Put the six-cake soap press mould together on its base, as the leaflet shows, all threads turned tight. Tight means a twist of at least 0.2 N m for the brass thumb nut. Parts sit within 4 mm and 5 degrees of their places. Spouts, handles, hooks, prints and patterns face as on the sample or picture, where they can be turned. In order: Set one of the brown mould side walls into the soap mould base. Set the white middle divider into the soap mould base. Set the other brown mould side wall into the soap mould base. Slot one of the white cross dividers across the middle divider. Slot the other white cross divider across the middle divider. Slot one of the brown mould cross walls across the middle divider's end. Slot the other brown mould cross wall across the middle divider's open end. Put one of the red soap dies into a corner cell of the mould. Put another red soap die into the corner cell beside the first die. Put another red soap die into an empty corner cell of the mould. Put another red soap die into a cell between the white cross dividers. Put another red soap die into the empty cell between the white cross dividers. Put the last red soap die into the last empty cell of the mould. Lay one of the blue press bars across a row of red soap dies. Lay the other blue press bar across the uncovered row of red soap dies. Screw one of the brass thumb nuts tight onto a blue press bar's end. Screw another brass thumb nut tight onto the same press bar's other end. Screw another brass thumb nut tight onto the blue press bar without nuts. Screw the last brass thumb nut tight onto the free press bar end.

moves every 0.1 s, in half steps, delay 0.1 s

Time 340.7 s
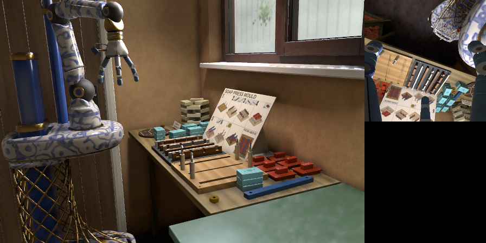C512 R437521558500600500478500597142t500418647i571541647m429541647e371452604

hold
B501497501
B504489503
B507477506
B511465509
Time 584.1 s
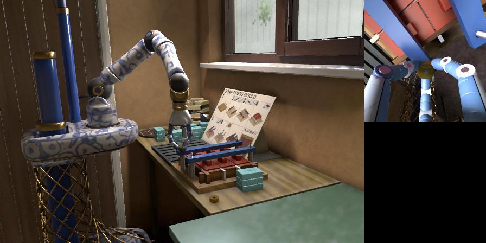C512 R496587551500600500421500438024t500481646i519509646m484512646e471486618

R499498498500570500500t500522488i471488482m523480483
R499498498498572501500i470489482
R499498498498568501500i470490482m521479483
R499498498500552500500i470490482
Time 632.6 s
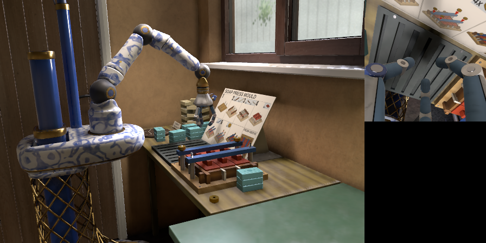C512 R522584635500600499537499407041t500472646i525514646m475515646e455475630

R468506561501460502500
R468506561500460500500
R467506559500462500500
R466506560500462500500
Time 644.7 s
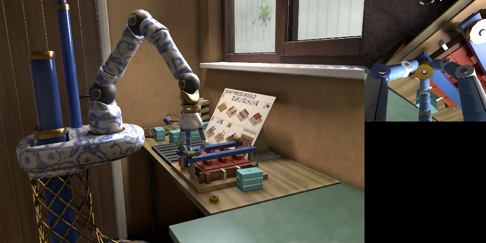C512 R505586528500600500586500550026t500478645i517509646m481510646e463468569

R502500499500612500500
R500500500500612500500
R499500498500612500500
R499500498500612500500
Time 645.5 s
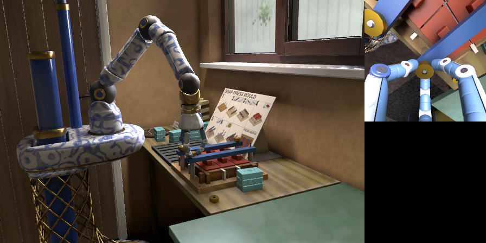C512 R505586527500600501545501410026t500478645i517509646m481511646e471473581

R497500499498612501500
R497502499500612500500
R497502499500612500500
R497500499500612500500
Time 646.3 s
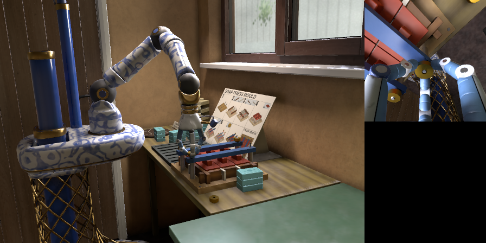C512 R504587527500600500408500461026t500478645i517509646m481510646e481483594

R498500501500612500500
R498500501499604498500e520532526
R498500501499568498500
hold
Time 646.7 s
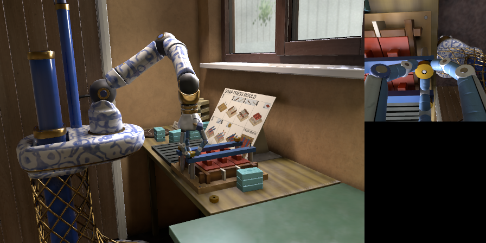C512 R504587527501600500404501529026t500478645i517509646m481510646e484489599

hold
R500500500
Rt500506498i491497496m508495496
R500500500501498502500t500502499i497499499m503498499
R500500500501496502500t500499500i501500500m499500500
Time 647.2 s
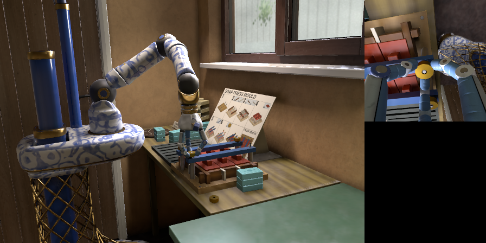C512 R504587527501600500405501530026t500478646i517509646m481510646e484489598

R500500500500492500500t500499500i501501500m499501500
R500500500499484498500t500498500i501501500m498501500
R501500502500452500500t500498500i502501500m498501500
R501500502500416500500t500497500i503501500m497502500
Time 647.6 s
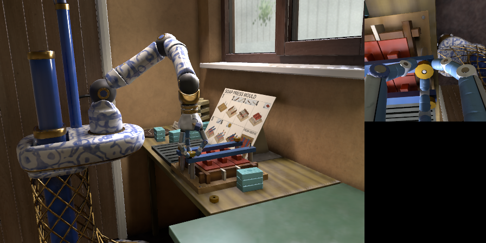C512 R504587527500600500402500521031t500475646i519510647m479511646e483488598

R503498501500396500500i503501500
R503498501500394500500t500499500i504502500
R502498499500394500500i503503500m499501500e481474476
R500498500500394500500t500499501i502502500m499501500
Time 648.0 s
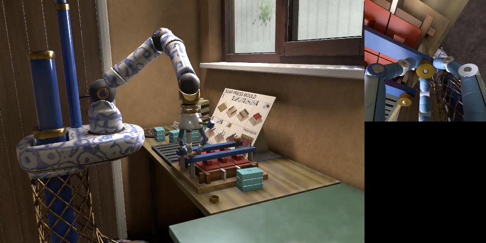C512 R505587528500600500413500450037t500473646i523512647m476513646e479481592

R498500501500394500500
R500500500500394500500
R500500500501392502500
R500498500501394502500
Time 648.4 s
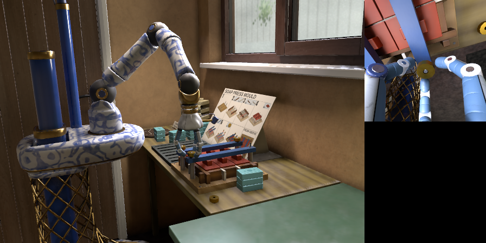C512 R505587528500600500473500404039t500472647i524514647m476514646e475476586

R500498500500394500500e482484473
R500500500502394499500
R500500500500394500500
R499500498500394500500
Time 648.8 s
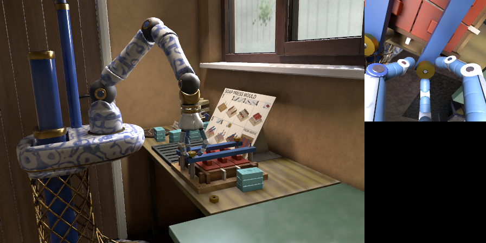C512 R505587528500600500548500412040t500472647i524514647m476514646e471473581

R500498500500394500500
R500498500501394502500
R500500500501394502500
R500500500500394500500
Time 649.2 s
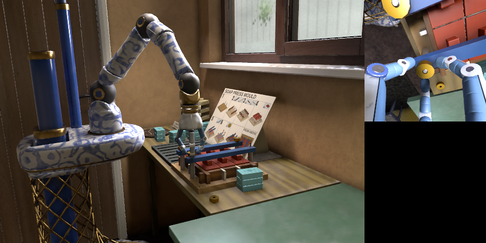C512 R505586528500600500596500471040t500472647i524514647m476514646e466470574

R500500500502394499500e484492477
R498500501500392500500
R500500500500392500500
R500498500500394500500
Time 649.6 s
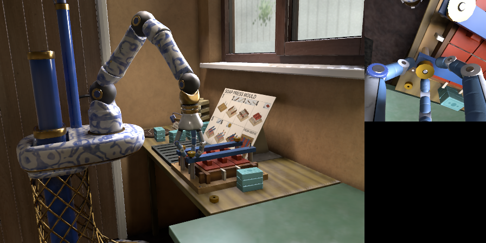C512 R505587528500600500589500546040t500472647i524514647m476514646e463468569

R500498500500394500500
R500500500500394500500
R500500500500394500500
R500500500500396500500t500503500i497499500m502499500
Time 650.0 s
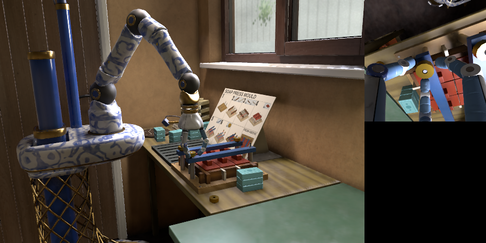C512 R505586527500600499531501595040t500472647i524514647m476514646e459467564

R500500500500404500500t500505500i495498500m504498500
R500500500500416500500t500505500m504498500
R500498500500446500500t500505500i496497500m504498500e494500494
R498498501500474500500t500505500i496497500m504498500
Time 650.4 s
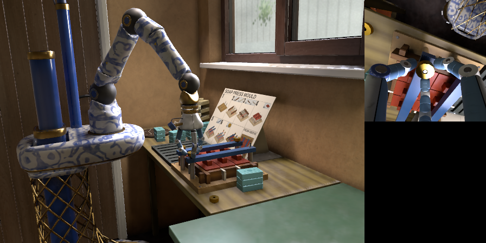C512 R505586527500600499467501594031t500477647i520512647m479512646e457467560

R499500503500488500500t500501500i498499500m504498500
R500500500500502500500i500500499m502499500
R500500500500542500500t500506498i494497498m505498498
R500500500500582500500t500510496i490494495m509495495
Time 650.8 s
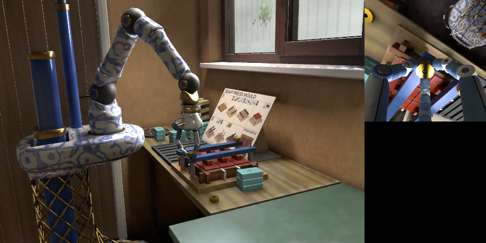C512 R505586527500600499464501593029t500477647i520511647m481511647e457467561

R500500500500604500500t500510496i489494495m509494495
R500500500500608500500t500510496i489493495m510493495
R500500500500610500500t500511495i488493494m511492494
R500500500500608500500i487493494
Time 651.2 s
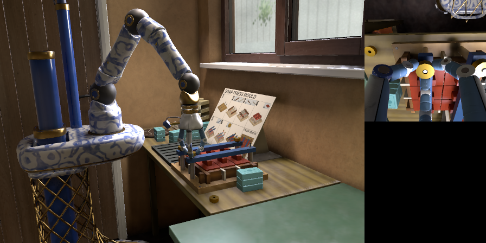C512 R505586527500600499536501593026t500479647i518510646m482511646e460468566

R500500500500608500500
R500500500500608500500
R500500500500608500500e522508529
R500498500500608500500
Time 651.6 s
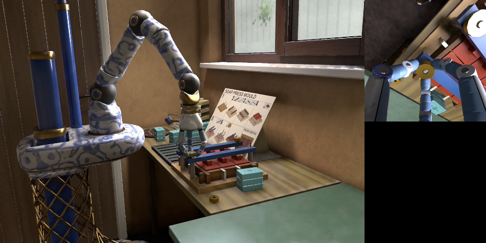C512 R504587527500600500592500540026t500479646i518510646m482511646e464469571

R500498500500608500500
R500500500500610500500
R500500500500608500500
R500500500500608500500
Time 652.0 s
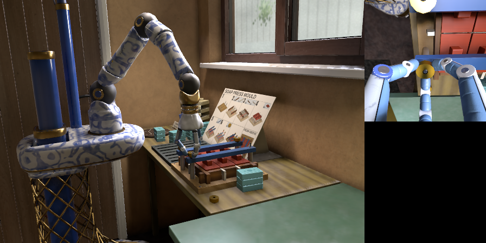C512 R505587528500600500593500463026t500479646i518510646m482511646e468471576

R500500500500608500500
R500498500498608501500e523516535
R500500500498608501500
R500500500500608500500
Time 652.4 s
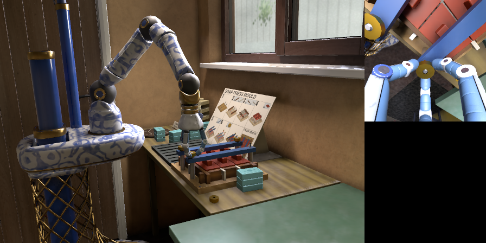C512 R505587528500600500540500408026t500479647i518510646m482511646e473474583

R500498500500608500500
R500500500500608500500
R500500500497610499500
R498500501498610501500m511491494e523528535
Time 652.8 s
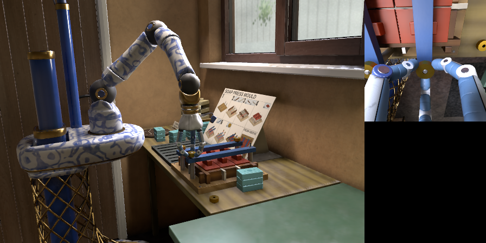C512 R505587528500600501463501407026t500479646i518510646m482511646e477478588

R500500500500608500500
R500498500500608500500
R498498501500608500500
R500500500498608501500e520532530
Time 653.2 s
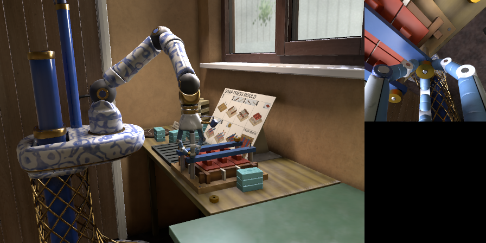C512 R505587528500600500408500461026t500479646i518510646m482511646e481484594

R501500502498608501500
R501500502499608498500
R500500500499608498500e519534524
R500498500500608500500
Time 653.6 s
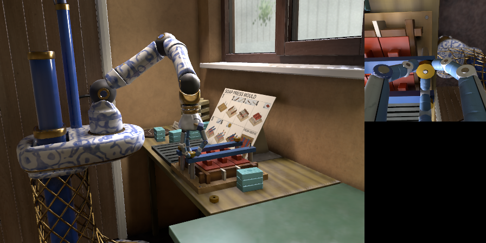C512 R505587528501600500407501538026t500479646i518511646m482511646e485491600

R501500502500608500500
R500500500500602500500
R500498500500566500500
hold
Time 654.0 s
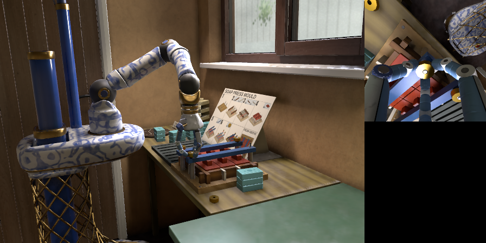C512 R505587528500600500456500590026t500479646i518510646m482511646e488496603

hold
hold
hold
R501500502500498500500t500508497i490495495m508493496
R501500502500496500500t500503499i496498499m503498499
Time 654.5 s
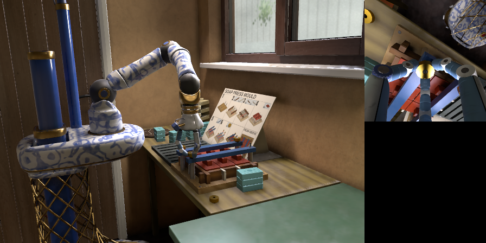C512 R505587528500600500461500592026t500479646i518510646m482511646e488496603

R500498500500492500500t500499500i501500500m499500500e501504502
R500498500500484500500t500499500i501501500m499501500
R500500500500450500500t500498500i501501500m498501500
R498500501500414500500t500498500i502501500m498501500
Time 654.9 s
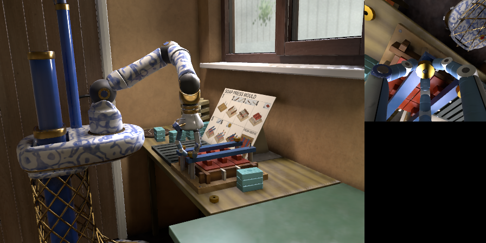C512 R505587528500600499451500587030t500477647i520512647m480511646e487496602

R500500500500396500500t500495500i505502500m496502500
R500500500500394500500i504502500e487472482
R500500500501392502500
R500498500500392500500
